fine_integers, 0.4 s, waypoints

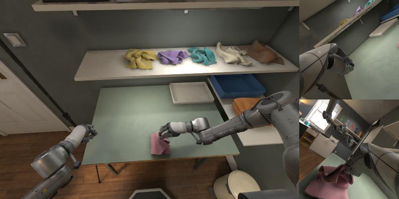R 452 -98 902, -1 67 -74, 0 74 67, 3, tips 16 37 136, 24 53 135, 6 58 136, -11 52 132. L 451 274 982, 40 -14 -91, -85 30 -42, 0, tips 18 -46 133, 25 -55 136, 6 -53 134, -12 -55 131. Base. Camera 131 -4 1622, 65 -4 -76, -6 -100 0
45217,-9791,90213,107,-29294,-11220,254,1608,3652,13583,2443,5295,13518,638,5757,13624,-1147,5164,13157,45096,27439,98228,-16421,23220,-5155,0,1792,-4642,13338,2538,-5524,13562,605,-5274,13426,-1153,-5531,13130,0,0,0

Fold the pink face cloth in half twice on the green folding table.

45327,-5750,92476,115,-29277,-11260,0,1809,5545,12965,2285,4623,13228,615,5244,13340,-1147,5235,13155,45112,27424,98269,-16420,23220,-5157,37,1878,-5476,12976,2289,-4822,13334,599,-5112,13345,-1151,-5535,13129,2,-4,-1
